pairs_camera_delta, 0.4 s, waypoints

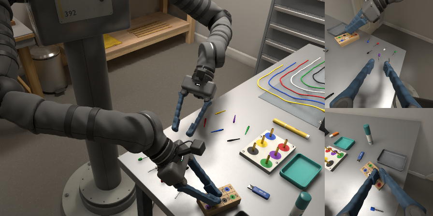R 125 217 679, 70 67 27, -26 59 -77, 2. L 62 64 842, -36 92 -14, -88 -30 36, 30. Camera 640, 1 -78 -62

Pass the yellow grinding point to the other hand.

R: position x=+0 y=+4 z=+3 grip=+16 | L: position x=+0 y=+0 z=+0
